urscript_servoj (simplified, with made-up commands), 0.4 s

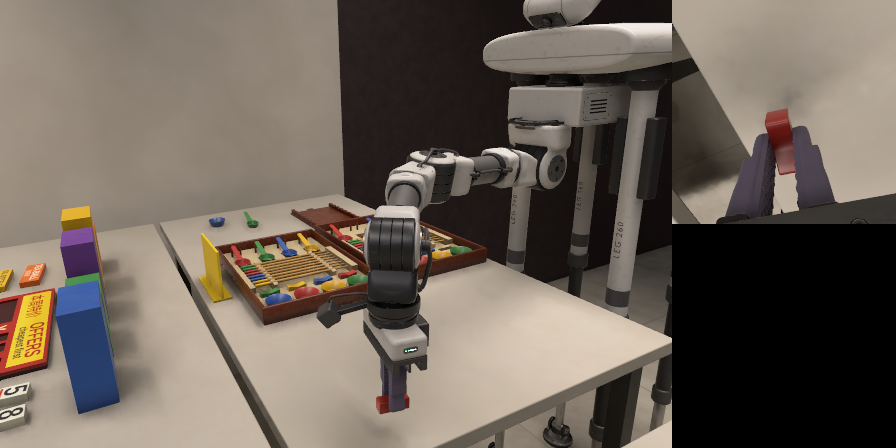R joints -4 95 -98 48 -81 88 63, 846 320 61, 0 -1 -100, -19 -98 1, 15. Torso joints 582. Base. Camera 1161 807 492, -42 -86 -30, -89 45 -4
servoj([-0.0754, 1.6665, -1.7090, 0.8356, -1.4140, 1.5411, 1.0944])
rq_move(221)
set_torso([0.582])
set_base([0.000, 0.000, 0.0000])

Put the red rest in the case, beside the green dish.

servoj([-0.1142, 1.7863, -1.6624, 0.7417, -1.3638, 1.6781, 1.0487])
rq_move(234)
